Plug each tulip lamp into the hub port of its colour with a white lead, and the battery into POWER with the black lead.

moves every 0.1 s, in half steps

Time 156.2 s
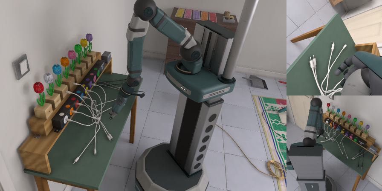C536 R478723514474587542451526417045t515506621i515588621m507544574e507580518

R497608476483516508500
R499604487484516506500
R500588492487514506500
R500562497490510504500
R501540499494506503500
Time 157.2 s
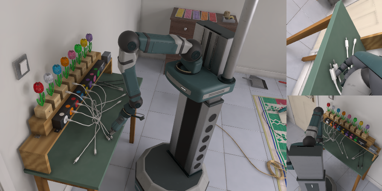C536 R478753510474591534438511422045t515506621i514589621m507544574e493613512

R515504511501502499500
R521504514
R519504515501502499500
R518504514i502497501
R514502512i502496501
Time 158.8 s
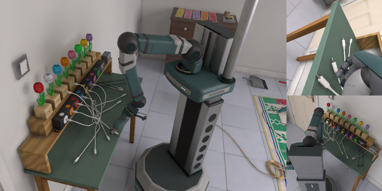C536 R478752511467589531437504423027t516518608i516575608m507544574e492616513

R486504491498498510500t500504498
R493502495497500506500t500501499i500498499
Rt500501500i500498500
Rt500498500
Rt500503499i501495499m500500498
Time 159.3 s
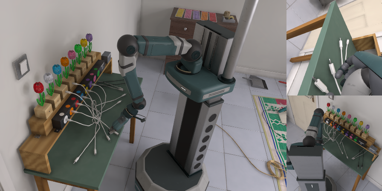C536 R476752510463588530437500423021t516521606i517571608m507544574e492618512

R500500500501498501500t500501500i500499500m499500500
R503504503508490512500t501504500i501496500
R505510506515482519500t501504501i500496501
R505514506515482519500t501504500m500500501
R501518504512486516500t500503500i500495500
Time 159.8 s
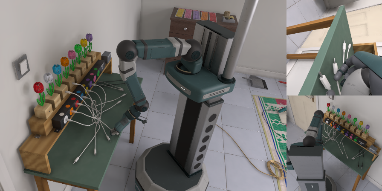C536 R477754511449580532446500416013t517527606i517566608m506543574e492624511

R500520503507492510500t500503500i500495500
R501520501i500495500
R500512500t501503500i501495500
Rt501503500i501495500
Rt500504500i500495500
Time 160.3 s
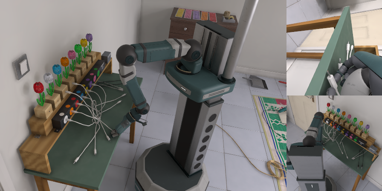C536 R476757511446578532448500414005t518531607i518559608m506543574e491630511

Rt500504500i501495500
Rt500504500i501495500
Rt500499499i500499499
Rt500501498i500498498m500500499
R501504501500502497500t500502498i500497498m500500497
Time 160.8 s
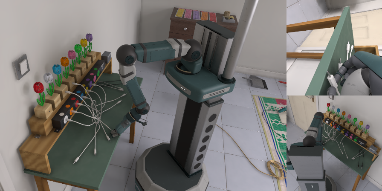C536 R476757511446578532448500414002t517533606i519556607m506543574e491630511

R498502507493510490500t500502499i500498499
R495500515487522482500m500500497
R489502526479536473500m500500497
R484502533470550467500m500500497
R485502538465558470500
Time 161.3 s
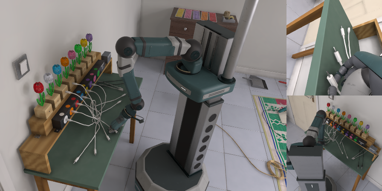C536 R475758517475593528424499435001t518534606i519556607m506544569e490623517

R488502538463562474500
R491502535461566478500
R491502532460566483500
R492502527459566491500
R495502521458564495500
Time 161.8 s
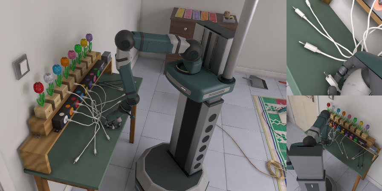C536 R474759523500600497400499492001t518534606i519556607m506544568e488619528

R499502514457560501500
R502502509457558506500
R503504506457554509500
R503504503458548514500t501501500i501497499m500500499
R503504503465538515500
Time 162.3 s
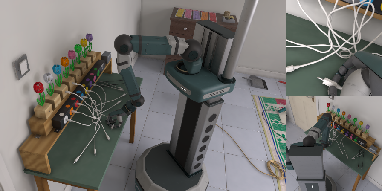C536 R474759524482591462409500542001t518534606i519556608m506544568e487626532

R503504503475526512500m500501498
R501504501487514506500t500501499m500501498
Rt500503499i500495498
Rm500500498
hold
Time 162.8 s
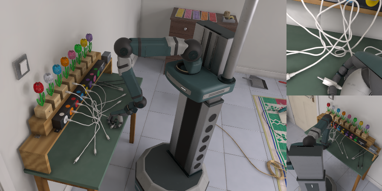C536 R473758524475586456413500550001t518534606i519556607m506545565e487631533

hold
hold
R503490500499502499500
R507474507496506493500t500505498i501494498
R516458526488520481500t501507497i502492496
R527450548480536469500t500504498i501494497m500500499
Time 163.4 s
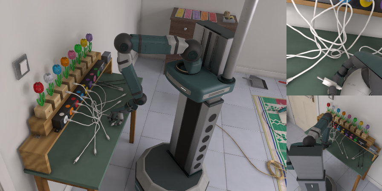C536 R475753526477586454418508556001t518534606i519555608m506544564e487623536

R529454579478550466500
R525464605479560468500t500505498i500494497
R518470618480562469500t501506497i502493496m500501499
R513472624481562474500t501507497i502492496
R504470623481560474500t501508496i502491495
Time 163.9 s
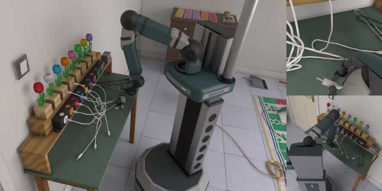C536 R481743552475583450464540584001t517534606i520555608m506545563e494602559

R493464620481558474500t501509496i501490495
R473452613480554475500
R456444600481546476500t501508496i499492495
R435436580484536477500t502507497i498493496
R419434560485528478500t502505498i498495497
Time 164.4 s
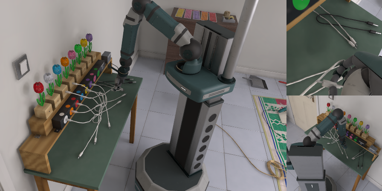C536 R470729579470580449515557580000t516534606i520554609m506545563e507586571

R414440543488520481500i500494497
R418450526492512485500t502507497i501493496
R437464514495504491500i501492495
R460480504t501509496i501491494
R480492499i501490494
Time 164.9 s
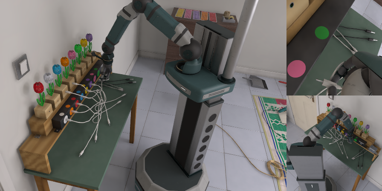C536 R452717586473580446530560574001t517534607i519555609m506545563e507586570

R494498500500500500500t502510495i502490494
Rt502507497i502492496
Rt501505498i501494497
Rt501505498
hold
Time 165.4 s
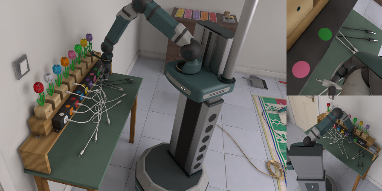C536 R451717586473580446530560574001t517534607i518555609m506545563e506586569

Rm500500501
hold
hold
hold
hold
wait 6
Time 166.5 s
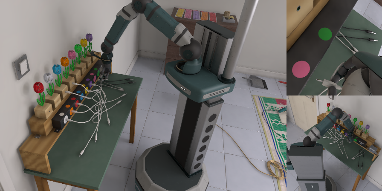C536 R451717585473580446530560574001t517534607i518555609m506545563e506586569

hold
hold
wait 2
R499500501501510504500
R496500501504518510500
R493500501504520513500
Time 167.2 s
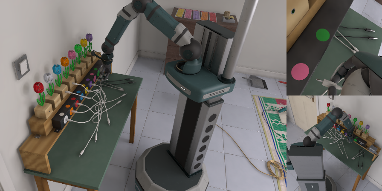C536 R450717586467579449533560573001t517534607i518555609m506545563e507585569

R491500502502518511500
R493500501501512507500
hold
R500498503500500500500
R500498503
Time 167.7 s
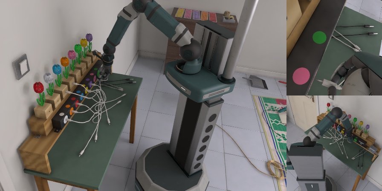C536 R449717586459578453536561570001t517534607i518555609m506545563e507585568

hold
hold
hold
hold
hold
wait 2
